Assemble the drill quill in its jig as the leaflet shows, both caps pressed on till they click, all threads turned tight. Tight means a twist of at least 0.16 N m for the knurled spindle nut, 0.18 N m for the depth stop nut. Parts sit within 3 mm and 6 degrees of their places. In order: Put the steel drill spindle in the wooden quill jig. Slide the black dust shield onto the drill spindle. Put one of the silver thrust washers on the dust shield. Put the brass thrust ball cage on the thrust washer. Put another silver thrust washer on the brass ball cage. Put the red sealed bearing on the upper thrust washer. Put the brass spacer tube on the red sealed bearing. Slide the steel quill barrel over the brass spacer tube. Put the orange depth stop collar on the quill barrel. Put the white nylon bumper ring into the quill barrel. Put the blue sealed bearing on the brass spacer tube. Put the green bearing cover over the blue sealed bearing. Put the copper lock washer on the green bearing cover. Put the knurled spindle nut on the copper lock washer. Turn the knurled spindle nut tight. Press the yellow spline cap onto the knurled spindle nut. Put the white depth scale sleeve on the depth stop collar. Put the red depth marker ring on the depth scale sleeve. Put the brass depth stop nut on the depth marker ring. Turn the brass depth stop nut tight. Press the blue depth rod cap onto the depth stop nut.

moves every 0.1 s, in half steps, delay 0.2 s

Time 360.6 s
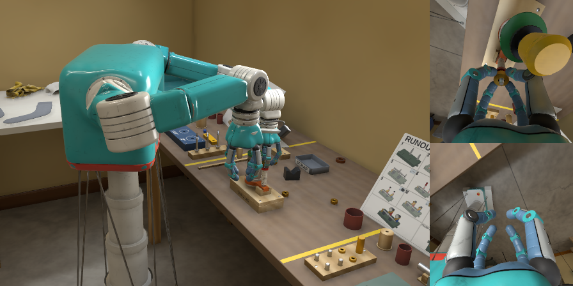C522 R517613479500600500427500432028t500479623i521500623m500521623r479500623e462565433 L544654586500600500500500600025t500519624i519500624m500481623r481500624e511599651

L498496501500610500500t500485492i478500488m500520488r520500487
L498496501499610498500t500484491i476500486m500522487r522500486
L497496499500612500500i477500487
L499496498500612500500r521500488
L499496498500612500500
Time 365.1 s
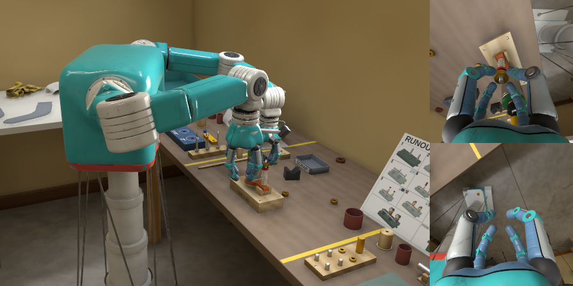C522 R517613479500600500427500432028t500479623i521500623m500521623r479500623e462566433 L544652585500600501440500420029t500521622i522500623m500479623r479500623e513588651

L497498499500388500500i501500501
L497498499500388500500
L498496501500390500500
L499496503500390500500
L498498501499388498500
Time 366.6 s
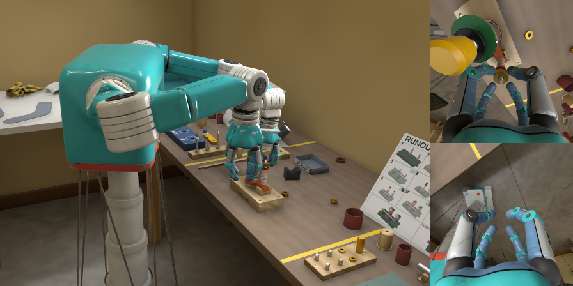C522 R517613479500600500427500432028t500479623i521500623m500521623r479500623e462565433 L544653585500600501565500576031t500522623i523500624m500478623r478500624e512595651

L498500501499396498500
L498498501500434500500
L498498501500474500500
hold
hold
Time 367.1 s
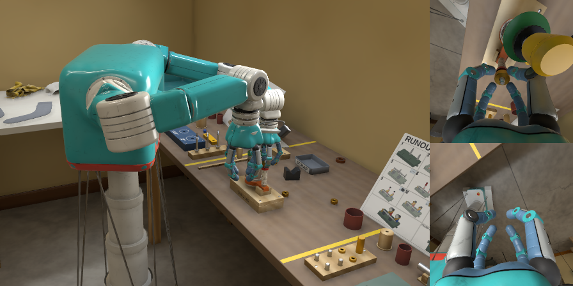C522 R517613479500600500427500432028t500479623i521500623m500521623r479500623e462566433 L544654585500600500490500600031t500522623i523500624m500478623r478500624e512598651

L498498501500508500500t500495500i495500500m500503501r505500500
L498500501500520500500t500494500i494500500m500504501r506500500
L498500501500554500500t500494499i494500499m500505500r506500499
L498498501500590500500t500500499i494500499m500506499r506500499
L498498501500608500500t500496498i495500498m500505498r505500498
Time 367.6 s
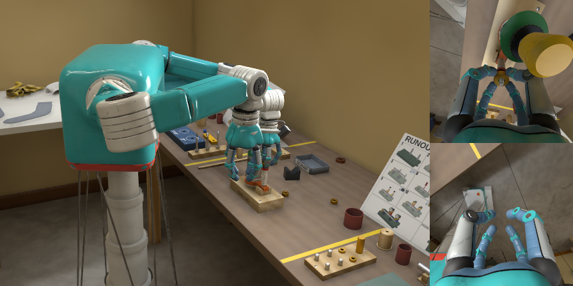C522 R517613479500600500427500432028t500479623i521500623m500521623r479500623e462566433 L544654586500600500500500600025t500518624i519500624m500480624r481500624e512598651

L497498499500612500500t500490496i487500494m500513494r514500494
L497498499500612500500t500484493i479500488m500520489r522500488
L499496498502612499500t500483491i476500486m500523487r524500486
L500496500502612499500
L497496499500610500500
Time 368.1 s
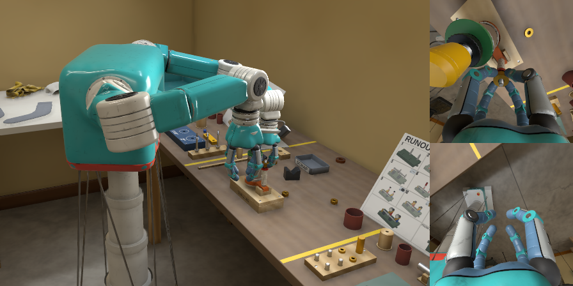C522 R517613479500600500427500432028t500479623i521500623m500521623r479500623e462566433 L544655586500600500584500554021t500517623i517500623m500482623r483500623e512595651

L498496501500612500500i477500487
L498496501500612500500
L498496501500612500500
L498496501500612500500
L497496499500612500500
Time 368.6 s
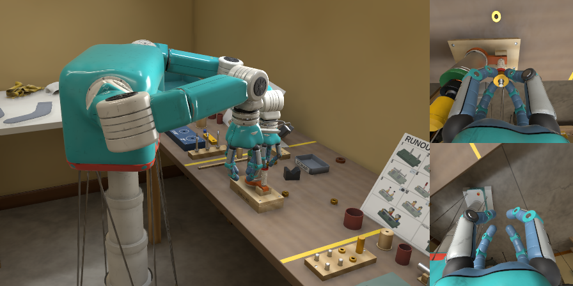C522 R517613479500600500427500432028t500479623i521500623m500521623r479500623e462566433 L544655586500600500590500457021t500516623i517500623m500482623r483500623e513592651

L499496498500610500500
L500496500500612500500
L498496501502612499500
L498496501502612499500
L497496499500612500500
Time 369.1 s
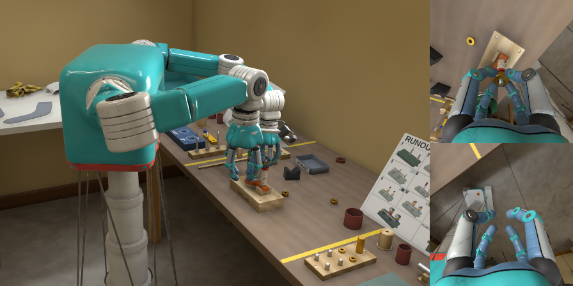C522 R517613479500600500427500432028t500479623i521500623m500521623r479500623e462565433 L544655586500600500510500400021t500516623i517500623m500482623r483500623e513590651

L499496498500612500500
L500496500500612500500
L498496501500612500500
L498496501500610500500
L497496499500612500500
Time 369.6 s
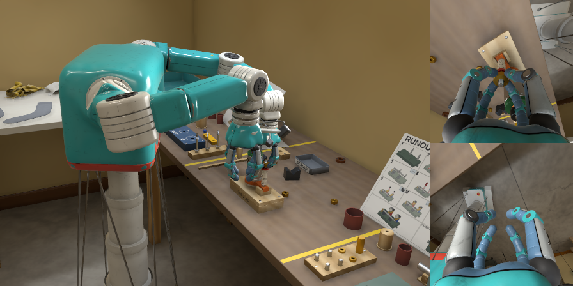C522 R517613479500600500427500432028t500479623i521500623m500521623r479500623e462565433 L544655586500600501420500441021t500516623i517500623m500482623r483500623e513589651

L499496498500612500500
L499496498500612500500
L497496499500612500500
L497496499500612500500
L498496501500604500500
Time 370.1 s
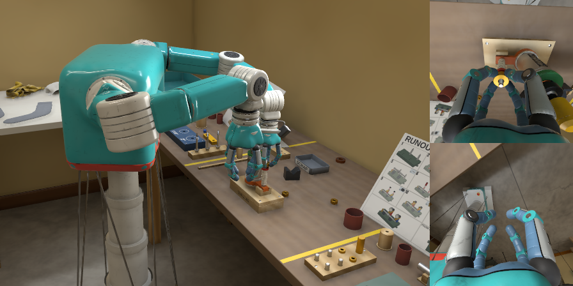C522 R517613479500600500427500432028t500479623i521500623m500521623r479500623e462566433 L544655586500600500408500538021t500516623i517500623m500482623r483500623e513587651

L498496501500566500500
hold
L499496498502504499500
hold
hold
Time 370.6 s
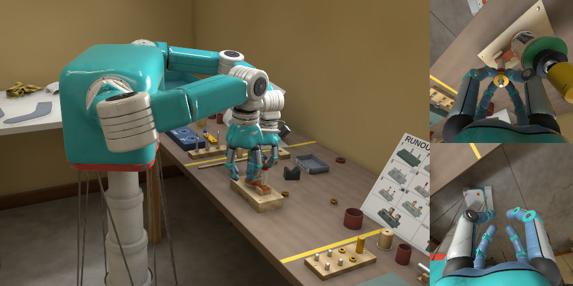C522 R517613479500600500427500432028t500479623i521500623m500521623r479500623e462566433 L544655586500600500445500584021t500516623i517500623m500482623r483500623e514587651

L498496501
hold
L497496499498498501500t500492496i488500494m500512494r512500494
L499492498498492501500t500501500i499500500m500501500r501500500
L499490498499466498500t500501500i501500500m500499500r499500500
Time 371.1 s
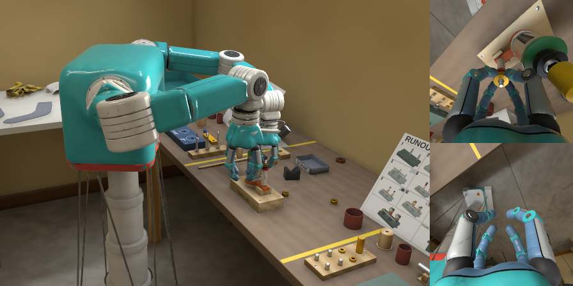C522 R517613479500600500427500432028t500479623i521500623m500521623r479500623e462566433 L544655586500600501445499584021t500516623i517500623m500482623r483500623e514587650

L499490498499426498500t500502500i502500500m500497500r498500500
L499492498500398500500t500503499i503500499m500496499r497500499e499510498
L498494501500390500500r497500499e500508500
L498496501500390500500m500498500
L498494501500388500500i502500500
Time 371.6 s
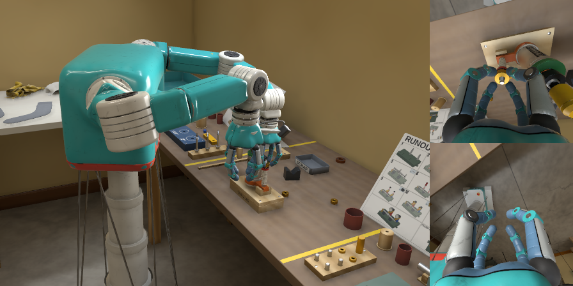C522 R517613479500600500427500432028t500479623i521500623m500521623r479500623e462565433 L544653585500600500408500540029t500521623i520500623m500479623r479500623e514587650

L497492499500388500500
L497494499500388500500r499500500
L498496501500388500500
L498496501499390498500t500501501
L498496501499390498500
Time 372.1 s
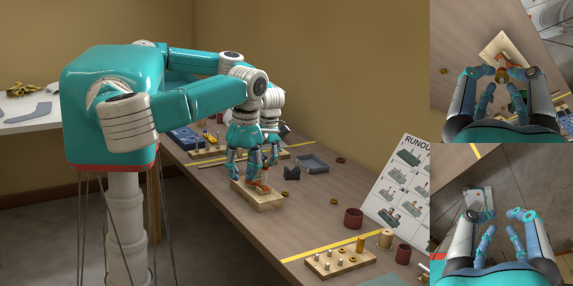C522 R517613479500600500427500432028t500479623i521500623m500521623r479500623e462566433 L544652585500600501418500442031t500522622i522500623m500478623r478500623e514587650

L498496501500388500500
L498496501500388500500
L498496501499388498500
L498498501499388498500
L498498501500388500500
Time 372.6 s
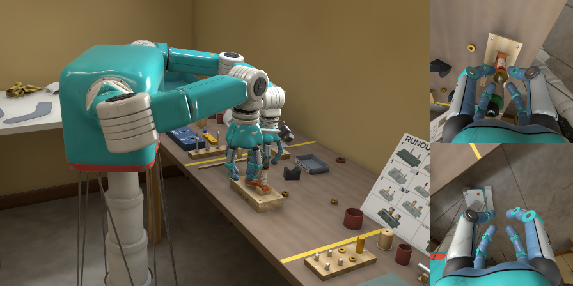C522 R517613479500600500427500432028t500479623i521500623m500521623r479500623e462566433 L544652585500600501507501400032t500523623i522500623m500478623r477500623e513588650

L497498499498388501500
L499496498499388498500e498512501
L500498500500388500500
L498500501500388500500
L498502501500388500500
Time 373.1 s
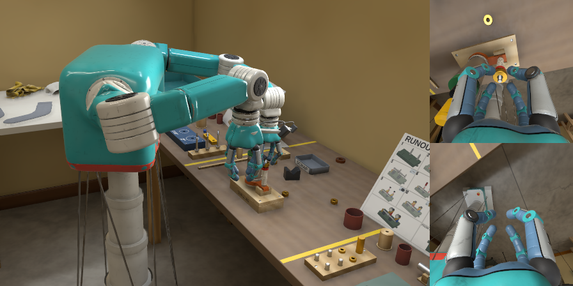C522 R517613479500600500427500432028t500479623i521500623m500521623r479500623e462566433 L544652585500600500589500455032t500523623i522500623m500478623r477500623e513590651

L497500499500390500500
L498500501500390500500
L498502501499388498500
L498502501499388498500
L498500501500390500500
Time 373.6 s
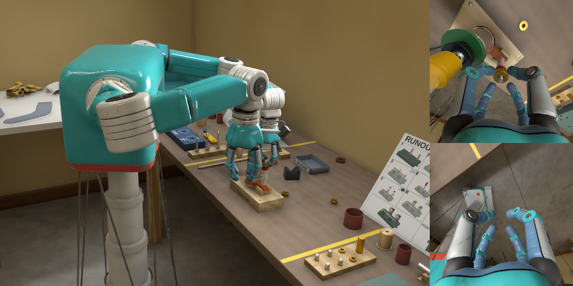C522 R517613479500600500427500432028t500479623i521500623m500521623r479500623e462566433 L544653585500600500585500553032t500523623i522500623m500478623r477500623e513592651

L499500498500390500500
L499502498500388500500
L498500501500412500500
L498498501500456500500
hold
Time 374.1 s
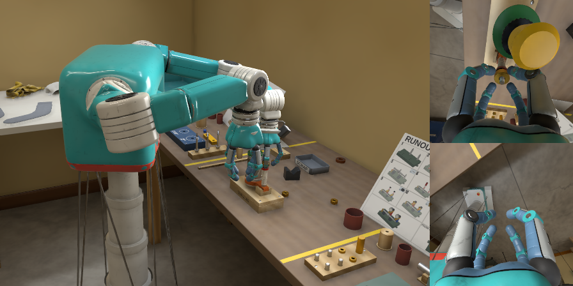C522 R517613479500600500427500432028t500479623i521500623m500521623r479500623e462566433 L544654585500600501500499600032t500523623i522500623m500478623r477500623e512595651

hold
L498500501500506500500t500495500i496500500m500504500r504500500
L497502503500518500500m500505500r505500500
L497500503500554500500t500494500i496500500m500505500
L498498501500590500500t500500499i495500500m500505500r505500500
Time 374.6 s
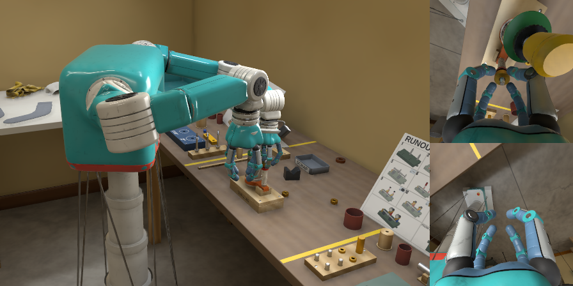C522 R517613479500600500427500432028t500479623i521500623m500521623r479500623e462566433 L544654585500600501493499600028t500520623i521500623m500479623r479500623e512596651

L497496499500608500500i495500500m500501500r501500500
L497498499500612500500t500493497i493500497m500509496r508500497
L498498501500612500500t500486494i485500491m500516491r516500491
L500496500500612500500t500481491i479500487m500522487r523500486
L499496498500612500500t500483492r522500487
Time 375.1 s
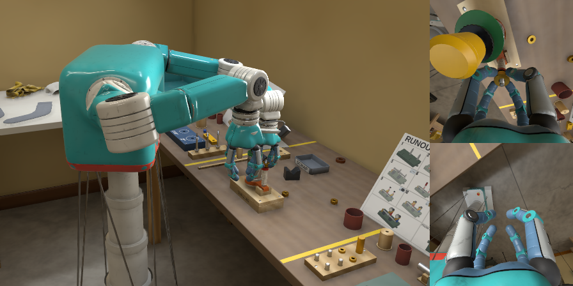C522 R517613479500600500427500432028t500479623i521500623m500521623r479500623e462566433 L544655586500600501571500571022t500518623i517500623m500483623r482500623e513594651

L497496499500612500500r521500488
L498496501500612500500
L498496501500612500500
L497496499500612500500
L497496499500610500500
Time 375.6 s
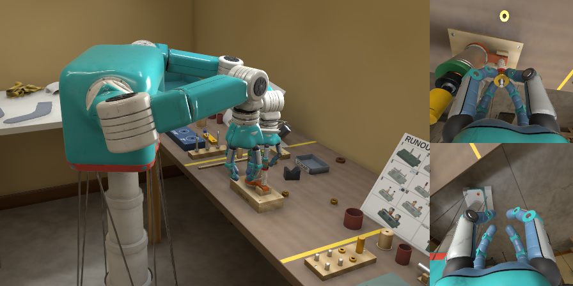C522 R517613479500600500427500432028t500479623i521500623m500521623r479500623e462566433 L544655586500600500597500476021t500517623i517500622m500483623r483500622e513592651

L498496501500612500500
L498496501500612500500
L498496501500612500500
L497496499500612500500
L497496499500612500500
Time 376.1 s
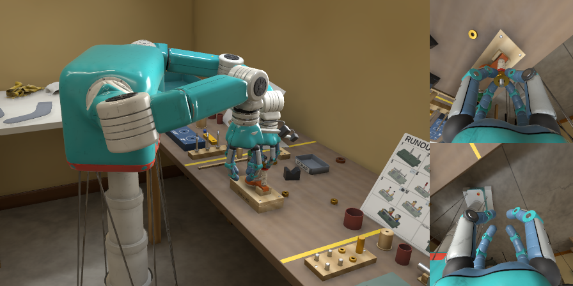C522 R517613479500600500427500432028t500479623i521500623m500521623r479500623e462566433 L544655586500600500529500404021t500517623i517500622m500483623r483500622e513590651

L500496500500610500500
L500496500502612499500
L498496501502612499500
L497496499500612500500
L498496501500612500500
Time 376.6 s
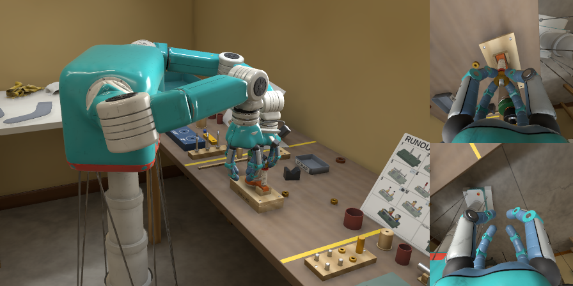C522 R517613479500600500427500432028t500479623i521500623m500521623r479500623e462566433 L544655586500600501433501425021t500517623i517500622m500483623r483500622e513589651

L500496500500612500500
L500496500500612500500i480501488r521501488
L497496499500612500500i480501488r521501488
L497496499500612500500i480501488r521501488
L497496499500612500500i480501488r521501488
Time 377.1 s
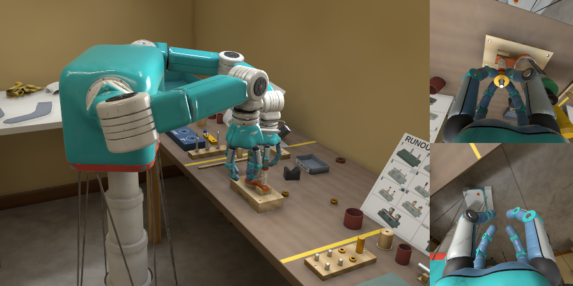C522 R517613479500600500427500432028t500479623i521500623m500521623r479500623e462566433 L544655586500600500402500519021t500517623i517500622m500483623r483500622e514587650

L499496498500604500500i480502488r521502488
L500496500500566500500i480502488r521502488
Li480502488r521502488
L498496501499504498500i480502488r521502488
L497496499i480502488r521502488
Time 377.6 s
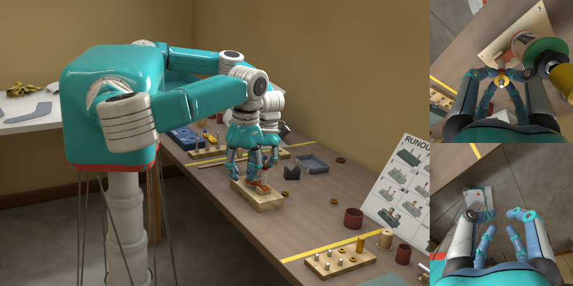C522 R517613479500600500427500432028t500479623i521500623m500521623r479500623e462566433 L544655586499600500445499584021t500517623i517500622m500483623r483500622e514587650

Li480502488r521502488
Li480502488r521502488
Li480502488r521502488
L499494498500496500500t500492496i489501495m500511495r511501495
L499492498500492500500t500499500i499500500m500501500r501500500
L499490498500466500500t500501500i501500500m500499500r499500500
L499490498500426500500t500502500i502500500m500497500r498500500
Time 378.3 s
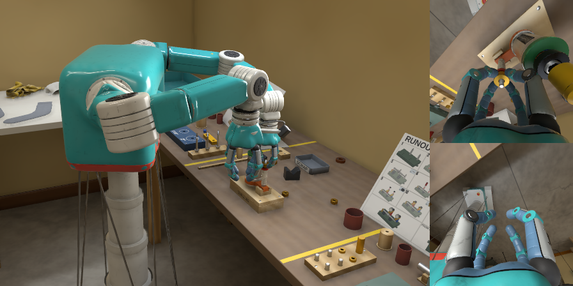C522 R517613479500600500427500432028t500479623i521500623m500521623r479500623e462566433 L544655586500600500445500583021t500517623i517500622m500483623r482500623e514587650

L499492498500400500500t500503499i503500499m500497499r497500499
L497494499499390498500
L498494501499388498500i501500500
L499494503500388500500
L498494501500390500500
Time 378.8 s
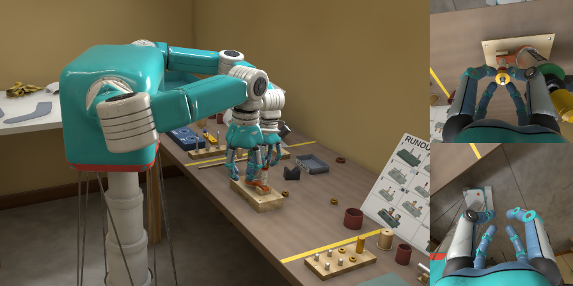C522 R517613479500600500427500432028t500479623i521500623m500521623r479500623e462566433 L544654585500600501405500531028t500521623i520500622m500480622r479500623e514586650

L497496499500388500500i501500500
L497494499500388500500m500499501r500500501e498512501
L498494501500388500500
L498496501499388498500
L498498501499390498500t500501500
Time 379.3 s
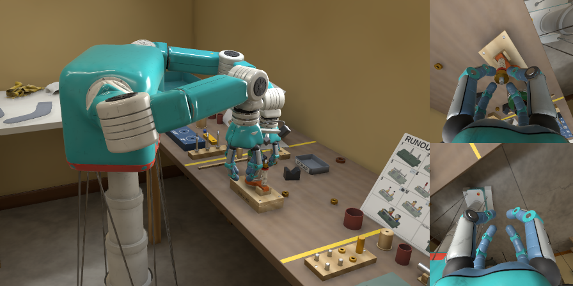C522 R517613479500600500427500432028t500479623i521500623m500521623r479500623e462566433 L544653585500600501425501434030t500522623i521500623m500479623r478500622e514587650

L498496501500390500500i501500501
L498496501498388501500r499500500
L498498501499388498500
L498498501500388500500
L497498499500388500500
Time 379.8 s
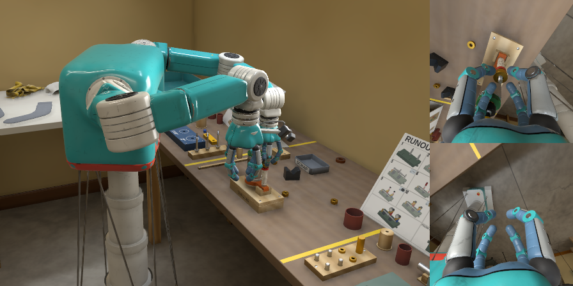C522 R517613479500600500427500432028t500479623i521500623m500521623r479500623e462565433 L544652585500600500517500402031t500523623i522500623m500478623r478500623e513589651

L499498498500388500500
L500498500500388500500
L498500501500388500500
L498500501499388498500
L498500501499390498500
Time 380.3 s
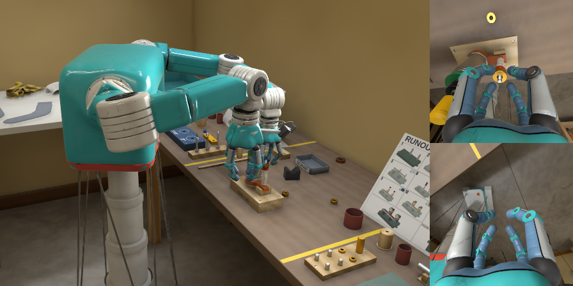C522 R517613479500600500427500432028t500479623i521500623m500521623r479500623e462565433 L544652585500600501593501464031t500523623i523500623m500478623r477500623e513590651

L498500501500390500500
L498502501500388500500
L498502501500388500500
L497502499500388500500
L499500498500388500500
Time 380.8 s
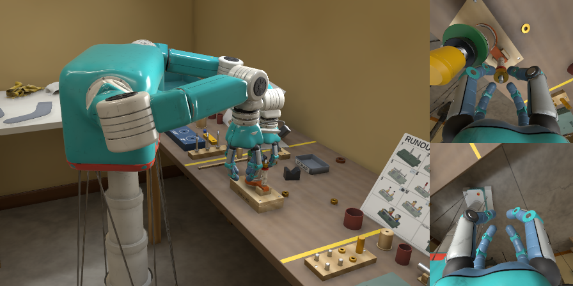C522 R517613479500600500427500432028t500479623i521500623m500521623r479500623e462565433 L544653585500600501579499561031t500523623i523500623m500478623r477500623e513592651

L500500500500388500500
L498500501500414500500
L498500501500458500500
L497498499499488498500
hold
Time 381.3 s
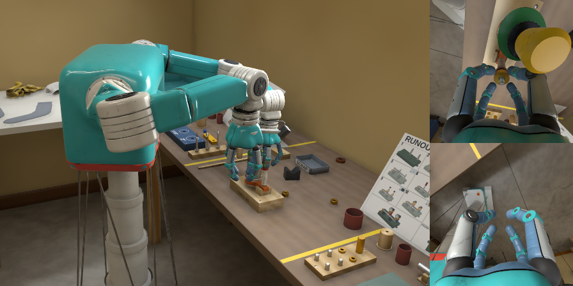C522 R517613479500600500427500432028t500479623i521500623m500521623r479500623e462565433 L544654585500600501495499600031t500523623i523500623m500478623r477500623e512595650

hold
hold
L499498503500506500500t500496501i494500500m500505500r505500500
L497500503500518500500
L496500502500554500500t500495500i494500500m500506500r505500500
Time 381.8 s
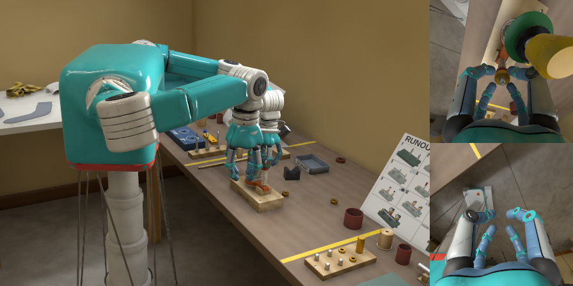C522 R517613479500600500427500432028t500479623i521500623m500521623r479500623e462565433 L544654585500600500489500599031t500523623i523500623m500478623r477500623e512595651

L498498501501590502500t500494500i494500500m500506500r505500500
L498498501501608502500t500495498i493500497m500506497r506500497
L497498499500612500500t500490495i485500492m500515492r515500492
L497498499500612500500t500485491i478500486m500522486r522500487
L499496498500612500500t500484491i477500486m500523486r523500487
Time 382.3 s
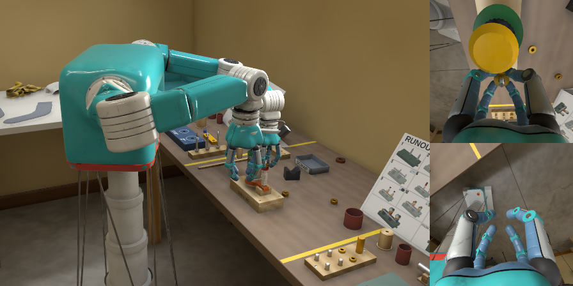C522 R517613479500600500427500432028t500479623i521500623m500521623r479500623e462565433 L544655586500600501546500589023t500518624i517500624m500482624r481500624e513594651

L500496500500612500500m500522487
L500496500499612498500t500485492i478500487
L498496501499612498500
L497496499500612500500
L497496499500612500500
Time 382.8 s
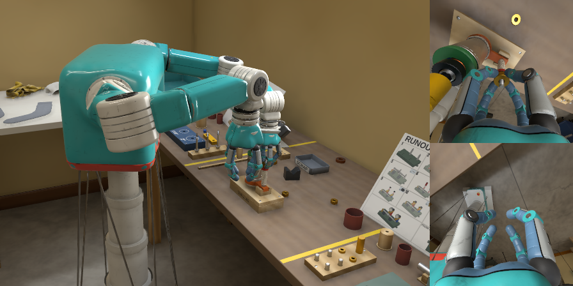C522 R517613479500600500427500432028t500479623i521500623m500521623r479500623e462565433 L544655586500600501600500506020t500517623i516500623m500483623r482500623e513591651

L499496498500612500500
L498496501500612500500
L498496501500612500500
L498496501500612500500
L497496499500612500500
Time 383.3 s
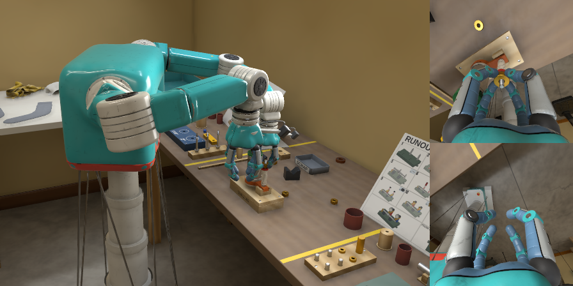C522 R517613479500600500427500432028t500479623i521500623m500521623r479500623e462565433 L544655586500600500557500418020t500517623i516500623m500483623r482500623e513590651

L497496499500612500500
L498496501502612499500
L500496500502612499500
L500496500500612500500
L497496499500612500500
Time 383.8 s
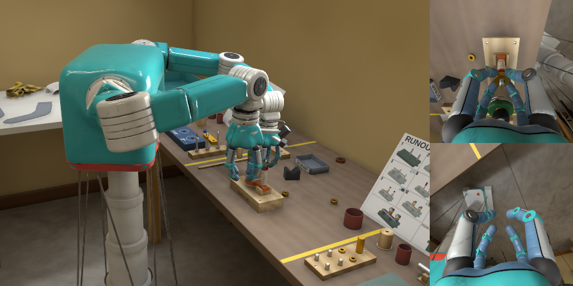C522 R517613479500600500427500432028t500479623i521500623m500521623r479500623e462565433 L544655586500600501459501409020t500517623i516500623m500483623r482500623e513588651

L498496501500612500500
L498496501500612500500
L498496501500612500500
L497496499500612500500
L497496499500612500500
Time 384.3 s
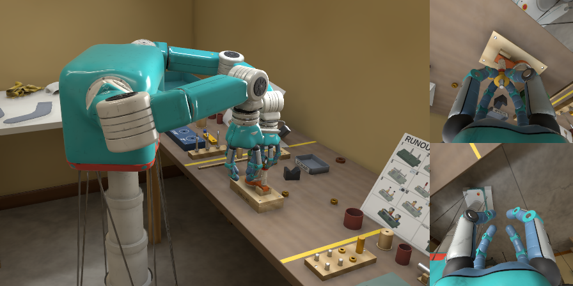C522 R517613479500600500427500432028t500479623i521500623m500521623r479500623e462565433 L544655586500600500401500488020t500517623i516500623m500483623r482500623e513587651

L499496498502612499500
L500496500502604499500
L497496499500566500500
L498496501500526500500
hold
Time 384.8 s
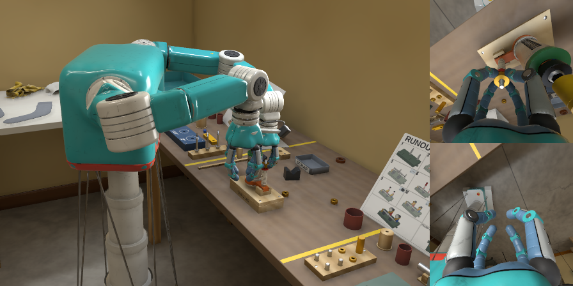C522 R517613479500600500427500432028t500479623i521500623m500521623r479500623e462565433 L544655586500600501437500578020t500517623i516500623m500483623r482500623e514586650

L498498501500500500500
hold
hold
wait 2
L499494498500494500500t500489494i483499491m499517491r517499491
L499492498500484500500t500496498i494500497m500506497r506500497
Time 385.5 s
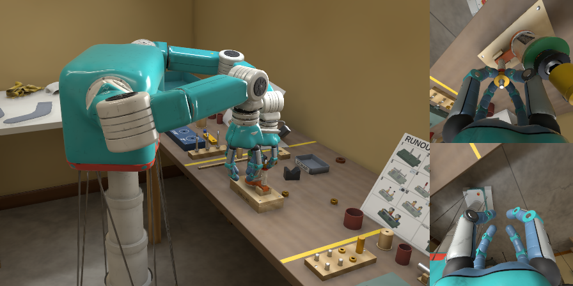C522 R517613479500600500427500432028t500479623i521500623m500521623r479500623e462565433 L544655586500600501446499584020t500517623i516500623m500483623r482500623e514586650

L499490498499456498500t500501500i501500500m500499500r499500500
L500490500497428499500t500502500i502500500m500498500r498500500
L500492500498412501500t500503500i503500500m500497500r497500500
L498496501500410500500m500497500r498500500
L497500499500410500500t500502500i502500500r498500500
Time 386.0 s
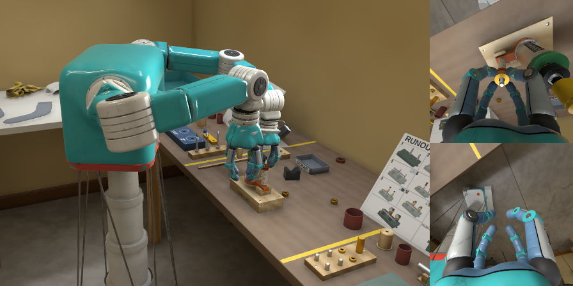C522 R517613479500600500427500432028t500479623i521500623m500521623r479500623e462565433 L544654585500600500418500557026t500520623i519500623m500481623r480500623e514586650

L497500499500418500500
L497500499500448500500
L498498501500480500500i502500500r501500500
Lr501500500
Lr500500499
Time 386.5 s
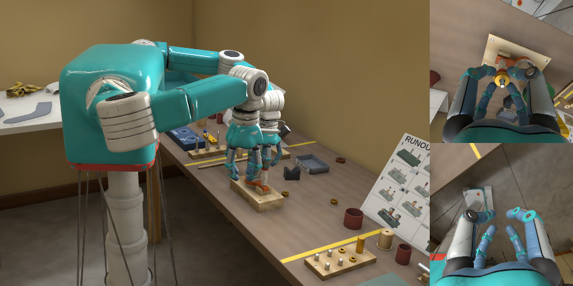C522 R517613479500600500427500432028t500479623i521500623m500521623r479500623e462565433 L544655585500600500400500496031t500522623i521500623m500478623r478500623e514587650

Lt500495500i495500500m500505500r504500500
L498498501500506500500t500494500r505500500
L496500502500514500500t500494500i494500500m500506500
L496500502500524500500t500498500i494500500m500501500r499500500
L498500501500534500500t500496498i495500498m500506497r505500498
L498500501500538500500t500491495i487500493m500515493r513500494
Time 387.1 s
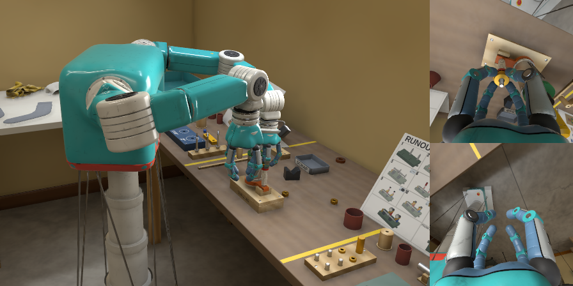C522 R517613479500600500427500432028t500479623i521500623m500521623r479500623e462565433 L544655586500600500400500500024t500518624i518500624m500481624r480500624e514587650

L498498501500538500500t500487494i483500490m500520490r519500491
L500498500500538500500t500488494m500520490r520500490
L500498500500540500500t500487493i483500490m500522488r522500488
L498498501500540500500t500486492i481500489m500524486r524500487
L498498501499536498500i480500488m499525485r525500486
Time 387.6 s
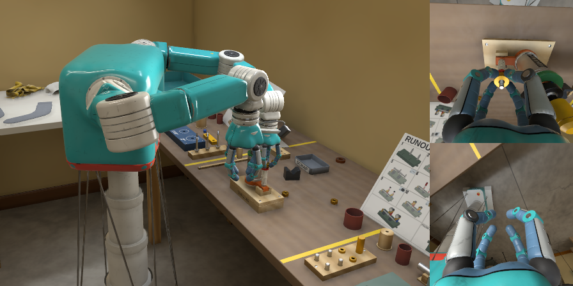C522 R517613479500600500427500432028t500479623i521500623m500521623r479500623e462565433 L543655586499600500404499529021t500516623i515500623m500481624r480500623e514587650

L500498500499522498500i481500489
L500498500500510500500m499525486r524499487
hold
Li481499489m499525486r524499487
Lm498525486r524499487
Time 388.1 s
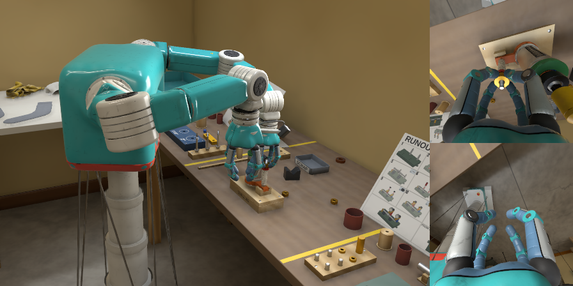C522 R517613479500600500427500432028t500479623i521500623m500521623r479500623e462565433 L544655586500600500416500555020t500515622i514500622m500482623r480500623e514586651

L499498498500506500500i481499490m498525486r524499487
L499498498500512500500i481499490m498525486r525499487
L498498501500520500500i482499490m498525486r525499487
L498498501500524500500i482499489m498524486r525499486
L498498501500526500500i482499489m498524486r525499485
